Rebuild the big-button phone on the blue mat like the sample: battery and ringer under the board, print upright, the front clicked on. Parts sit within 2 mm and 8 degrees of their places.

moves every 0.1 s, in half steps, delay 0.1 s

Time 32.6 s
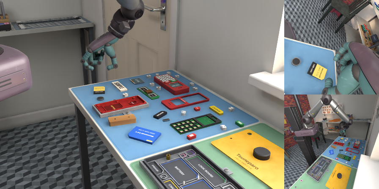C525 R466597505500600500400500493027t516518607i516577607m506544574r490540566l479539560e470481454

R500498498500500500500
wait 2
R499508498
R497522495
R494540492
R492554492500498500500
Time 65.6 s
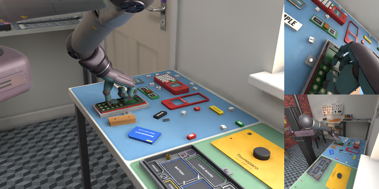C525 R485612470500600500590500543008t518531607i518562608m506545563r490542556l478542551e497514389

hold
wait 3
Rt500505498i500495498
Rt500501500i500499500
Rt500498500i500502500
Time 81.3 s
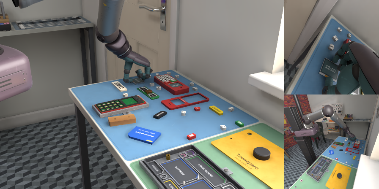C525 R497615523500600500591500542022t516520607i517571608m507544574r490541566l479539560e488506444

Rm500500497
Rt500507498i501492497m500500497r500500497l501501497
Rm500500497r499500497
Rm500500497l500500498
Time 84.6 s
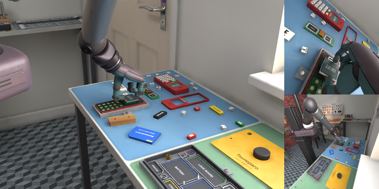C525 R492609473500600500590500544022t517521607i517571608m507545563r489543556l478541551e493491406

R500506500
R500510500
R498508500
R498508500
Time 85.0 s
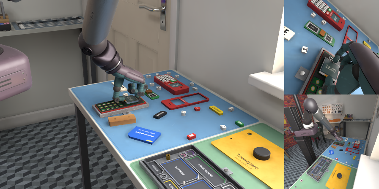C525 R492610473500600500590500544022t517521607i517571608m507545563r489543556l478541551e493491406

Rt498507498
hold
hold
hold
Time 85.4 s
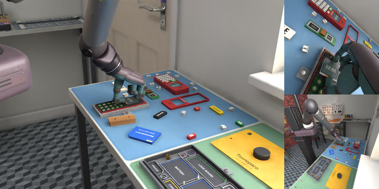C525 R492611473500600500590500544022t516521607i517571608m507545563r489543556l478541551e493493407

hold
Rt500506498i501493498
Rt500502499i501497499
Rt500499500i500501500
Rt500498500i500502500
hold
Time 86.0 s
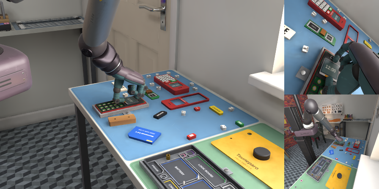C525 R492611473500600500590500544023t516521607i517572608m507545563r489543556l478541551e494493407

Rm500499504r500498502l500499502
R499498498r500499504l501498502
R499494498i499501500l501499502
R499486498l500500502e495492495
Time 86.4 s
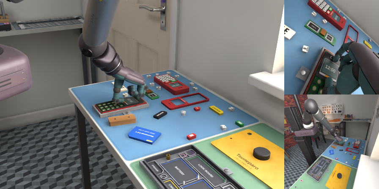C525 R492611473500600500590500544024t516519607i517573608m507544567r490541559l478540553e494493407

R499468498500498498500t500501500m500500504r500500502l500500503e488474489
R502450499t501504499i501495500m500500507r500499506l501499506e481454483
R518442492500490500500t501507500i500497500l501499505e470436470
R541446485500478500500t500503499i500497499m500500502r500499503l501500502e465434455
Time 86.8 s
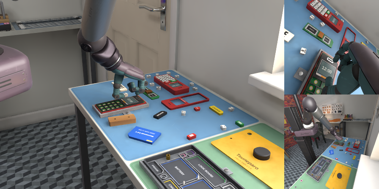C525 R492606473500600500589500545021t517522607i517571608m507543572r490541564l479539558e492489405

R577462471500462500500t500503500i500495500m500500501r500500501l500500501e466444433
R608478458500446500500e469458421
R633490443500434500500t500502500i500496500
R641496432500426500500t500502500i500497500
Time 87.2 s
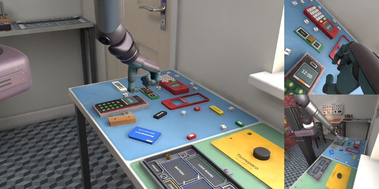C525 R504600469500600500578500563014t517526606i517566608m507543574r490540566l478539560e487480396

R641496426500422500500t500503500
R637496423500422500500t501503500
R626498418500422500500t501501499i501497499l501500499
R616498416500422500500t501501500i500500501l501500500
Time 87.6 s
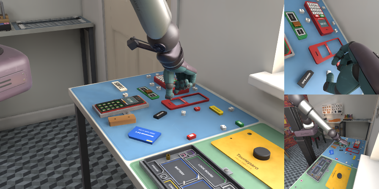C525 R527600458500600500545500589010t517529606i518564608m507543574r490540566l478539560e485478388

R614498416502422500500t500501499i500498499e534574479
R617498423502424500500t500501500i500501500e542590497
R610502433500432500500i500501500
R593508446500444500500
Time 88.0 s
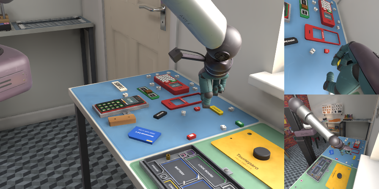C525 R546600444500600500503500600008t518530606i518563607m507543574r490540566l479539560e489489384

R562522461498462500500
R536532478500478500500
R515532489
R505524497500496500500
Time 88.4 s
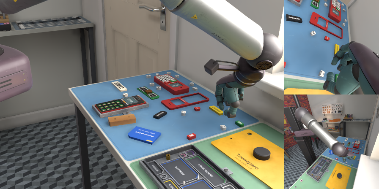C525 R557604438500600500482500598008t518530606i518564608m507544574r490540566l479539560e495503387

R500514498
hold
hold
hold
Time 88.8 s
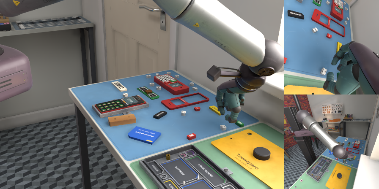C525 R557607438500600500481500598008t518530606i518564608m507544574r490540566l479539560e496507388

hold
hold
hold
R496496501
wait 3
R496510501
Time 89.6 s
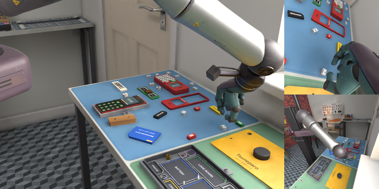C525 R557606438500600500481500598008t518530606i518564608m507544574r490540566l479539560e496507388

R496520501
R496530501
R498532500
R498528500
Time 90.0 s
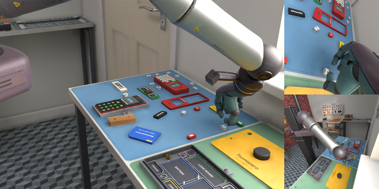C525 R557610438500600500481500598008t518530606i518564608m507544574r490540566l479539560e497509388

R498522500
R498514500
R498508500
hold
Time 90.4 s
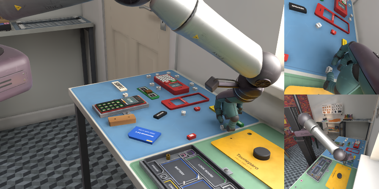C525 R557614438500600500481500598008t518530606i518564608m507544574r490540566l479539560e497512389

hold
hold
Rt500505500i500495500
hold
Ri501495500
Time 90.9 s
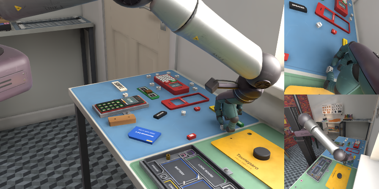C525 R557614438500600500481500598005t518533606i518561608m507543574r490540566l479539560e497512389

Ri501495500
Rt500499499i500498499
Rt500502498i500496497m500500497r500500497l500500498
Rl501500497
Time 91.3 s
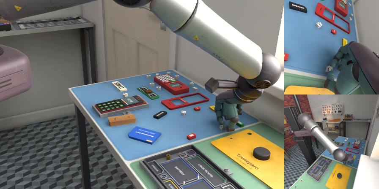C525 R557614438500600500481500598003t518533606i518559608m507543574r490540566l479539560e497512389

Rt501505498i501496498m500500497r500500497
Ri501495498m500500497r500500497l501500497
Rt500505498m500500497
Rm500500497r500500497l500500498
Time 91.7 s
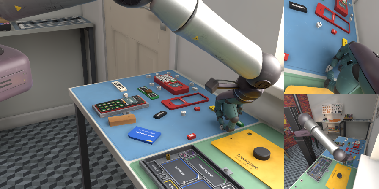C525 R557614438500600500481500598003t518533606i518559608m507544569r490540562l479539556e497512389

Rm500500497r500501497l500500498
hold
R496494499m500500497r500501497l500501498
R496486499
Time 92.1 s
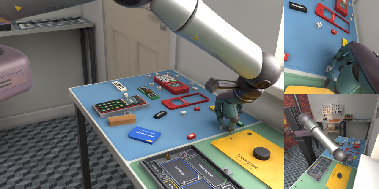C525 R557614438500600500481500598003t518533607i518559608m507544566r490541559l479539553e497512389

R496464501
R491444502m500501498r500501499l500501499
R476430507500498500500
R452430513500496500500
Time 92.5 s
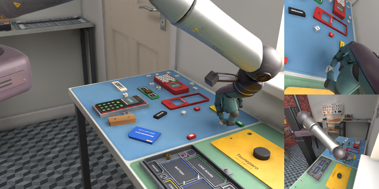C525 R557609439500600500481500598003t518533607i518559608m507544563r490542557l478541552e497509388

R416446526500494500500
R387464537500492500500
R372482548500490500500
R370492556500490500500
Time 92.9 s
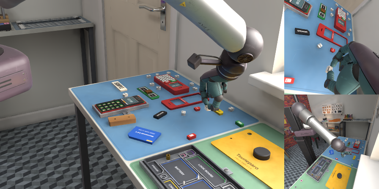C525 R544601443500600500477500597004t518533607i518559608m507545563r490542556l478541551e493496386

R365496559500490500500
R357498559500490500500
R349498557500490500500
R343498556502488500500
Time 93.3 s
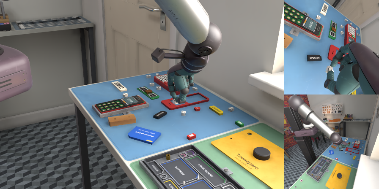C525 R523600453501600500472501596004t518533607i518559608m507545563r490542556l478541551e488486386

R338498552500488502500
R334498550500488502500
R331498545500490500500
R333500539500490500500
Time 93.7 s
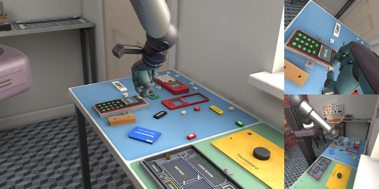C525 R497600462500600499466501594004t518533607i518559608m507545563r490542556l478541551e485480388

R349506530502490500500
R373516524
R413530513
R449540507500498500500
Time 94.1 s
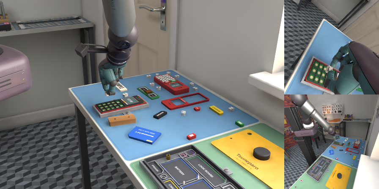C525 R474602467500600500462500592004t518533607i518559608m507545563r490542556l478541551e485478391

R477538503500498500500
R492528500
R496516499
hold
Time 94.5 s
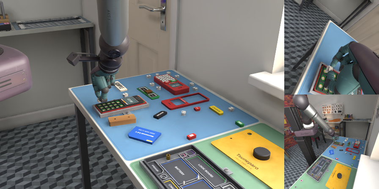C525 R470607468500600500461500592004t518533607i518559608m507545563r490542556l478541551e489484393

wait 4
R500500498
hold
hold
R500502498500502500500
R500504500500504500500
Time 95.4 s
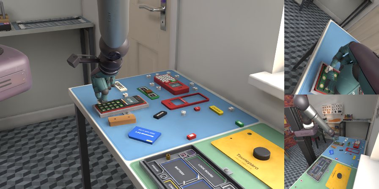C525 R470608468500600500461500592004t518533607i518559608m507545563r490542556l478541551e489485393

R500508500
R500508500500504500500
R498508500
R498508500
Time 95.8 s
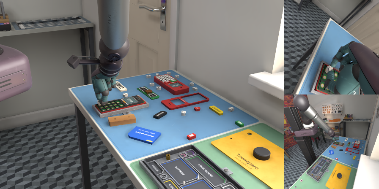C525 R470609468500600500462500593004t518533607i518559608m507545563r490542556l478541551e490486393

hold
hold
hold
hold
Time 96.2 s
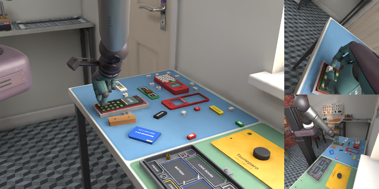C525 R470610468500600500463500593004t518533607i518558608m507545563r490542556l478541551e490487393

hold
Rt501504498i501497499r500501499l500501500
Rt500502499i500499499
Rt500499500i500501500r500499500l500499500
Rt500497500i500503500r500499501l500499500
Ri500502500
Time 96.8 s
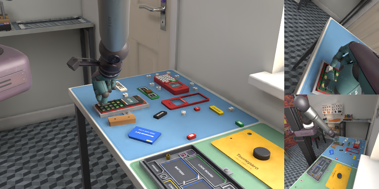C525 R470610468500600500463500593004t518533606i518559608m507545563r490542556l478541551e490487393

Rt500499500i499502500m500499505r500499504l501499502
R499498498t500501500m500499506l501499505
R499494498m500500507
R499486498m500500506r500499505
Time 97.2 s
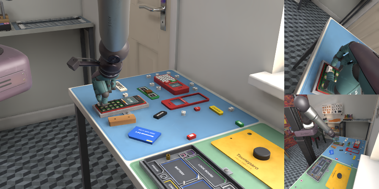C525 R470610468500600500463500593007t518531606i518562608m507544567r490541560l478540554e490487393

R498470500m499500505l500500502
R502454500t500498500i500502500m499500502r500500504
R517446508500498498500m500500502l500500502
R537452519503498497500
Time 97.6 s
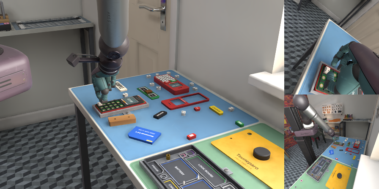C525 R470607468500600500463500593007t518531606i518562608m506544573r490540565l478540557e488484392

R568466534503494495500e489476522
R597482549506492491500l501500501e503498531
R620492559507488489500
R629498565507488487500
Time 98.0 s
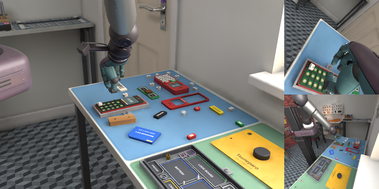C525 R479600472503600501461500592009t518530606i518564608m506543574r490540565l478540559e486479395

R632498566508486485500
R634498566508486483500
R633498564508486483500
R633498564508488485500
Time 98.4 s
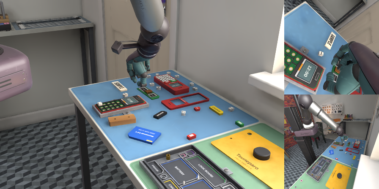C525 R501600483510599506454499589009t518530606i518564608m506543574r490540566l479540559e489484402

R631498563507490487500
R633498564505492489500
R635500564
R633500564
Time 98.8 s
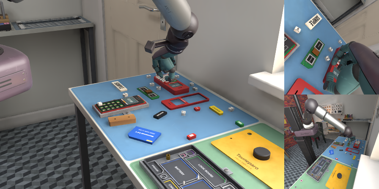C525 R523600493516598510448500585009t518530606i518564608m506543574r490540566l479540559e494494409

R620502559
R600506548
R568518532
R539530517
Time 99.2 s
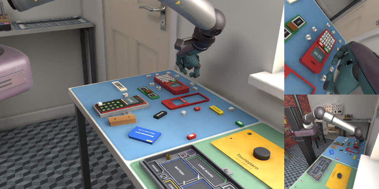C525 R543601503517598511447500585009t518530606i518564608m506543574r490540566l479540559e496508422

R517532508
R506526501
R500514500
hold
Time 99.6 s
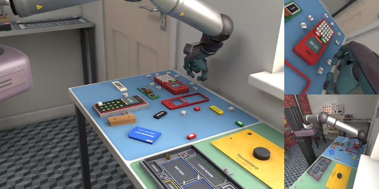C525 R548606505518598511447500585009t518530606i518564608m506543574r490540566l479540559e496516427

hold
hold
R498508500
R498518500
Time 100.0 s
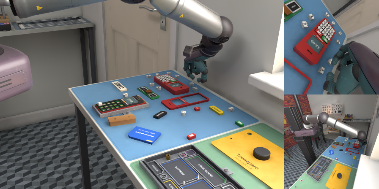C525 R548607505518598511447500585009t518530606i518564608m506543574r490540566l479540559e496517427

R496528499
R496532499
R498528500
R498522500
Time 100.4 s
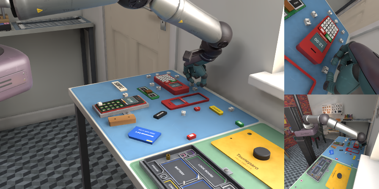C525 R548611505518598511447500585009t518530606i518564608m506543574r490540566l479540559e496519427

R498516500
hold
hold
R498500500
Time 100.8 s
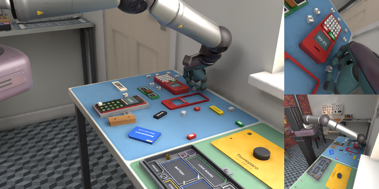C525 R548614505518598511447500585009t518530606i518564608m506543574r490540566l479540559e496522428

Rt500505500i501494500
hold
Ri501494500
Rt500501500
Rt500500499i500497498m500500499
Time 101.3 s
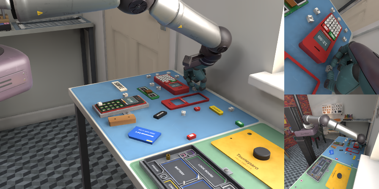C525 R548614505518598511447500585003t518533607i519559609m506543574r490540566l479540559e496522428

Rt500502498i500496497m500500497r500500497l500500498
Rt500503497
Rt501505498i501495498m500500497r500500497l500500497
Rm500500497r500500497
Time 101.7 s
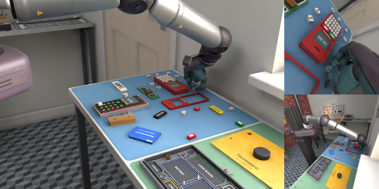C525 R548614505518598511447500585003t518533606i518558608m507544572r491540563l479540558e496522428

Rm500500497l501501498
Rm500500497r499500497l501501498
hold
Rt500505497m500500497r500501497l500500498
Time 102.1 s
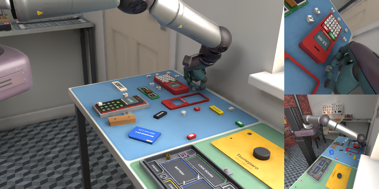C525 R548614505518598511447500585003t518533607i519558608m507544568r490540560l479541554e496522428

R499496498
R499490498m500500497r500501498l500500498
R499476498
R496454499
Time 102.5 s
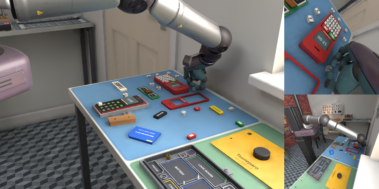C525 R548614505518598511447500585003t518533607i519558609m507544564r490541557l479541552e496522428

R487436493m500501499r499501499l500501499
R469430483
R445438464
R414456445
